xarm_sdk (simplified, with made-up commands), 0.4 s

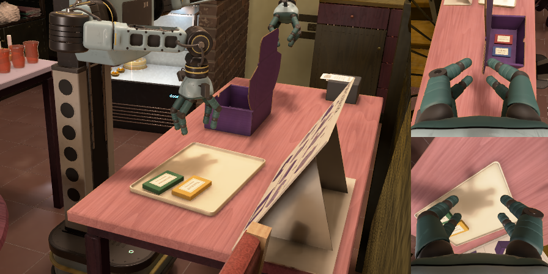R 463 -329 881, 0 1 -100, 60 80 1, 70, tips 19 -43 131, 19 43 131, -19 43 131, -19 -43 131. L 564 185 1018, 14 -64 -76, -99 -11 -9, 25, tips 19 21 131, 19 -21 131, -19 -21 131, -19 21 131. Base. Camera 923 -1469 1366, -33 86 -39, 93 37 3
right.set_servo_cartesian([463.0, -328.7, 881.0, 179.5, -0.2, 143.5])
right.set_gripper_position(534)
right.move_thumb(18.7, -43.2, 130.6)
right.move_index(18.6, 43.2, 130.8)
right.move_middle(-18.6, 43.4, 130.8)
right.move_ring(-18.6, -43.4, 131.0)
left.set_servo_cartesian([564.2, 185.4, 1018.2, -173.4, -40.1, -87.8])
left.set_gripper_position(192)
left.move_thumb(18.6, 20.7, 130.7)
left.move_index(18.6, -20.7, 131.0)
left.move_middle(-18.6, -20.9, 130.9)
left.move_ring(-18.6, 21.0, 131.0)
base.move(0.0, 0.0, 0.0)

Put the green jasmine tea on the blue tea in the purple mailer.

right.set_servo_cartesian([453.2, -473.1, 856.0, 180.3, -0.2, 104.9])
right.set_gripper_position(538)
right.move_thumb(18.7, -43.4, 130.5)
right.move_index(18.6, 43.6, 130.8)
right.move_middle(-18.6, 43.8, 130.8)
right.move_ring(-18.6, -43.8, 130.9)
left.set_servo_cartesian([564.3, 185.1, 1018.0, -173.5, -40.0, -87.8])
left.set_gripper_position(195)
left.move_thumb(18.6, 21.4, 130.7)
left.move_index(18.6, -21.3, 130.9)
left.move_middle(-18.6, -20.6, 131.0)
left.move_ring(-18.6, 21.3, 131.2)
